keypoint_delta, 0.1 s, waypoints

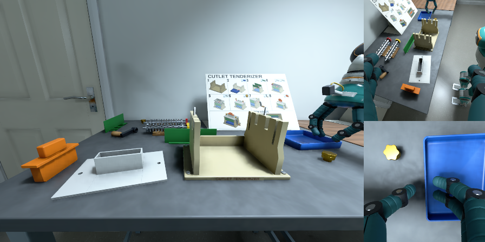R 446 132 348, -26 97 -3, -10 1 99, 25, tips 0 -21 145, 12 20 146, -12 20 146. L -322 -187 137, 79 53 30, 28 13 -95, 126, tips 0 75 145, 12 -74 147, -12 -74 147. Base. Head -4 15. Camera 186, 0 25 97, 100 0 0

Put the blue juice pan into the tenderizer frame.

R494523499500500497499500506t500499500i500501500m500501500 L501500499499500500499500500
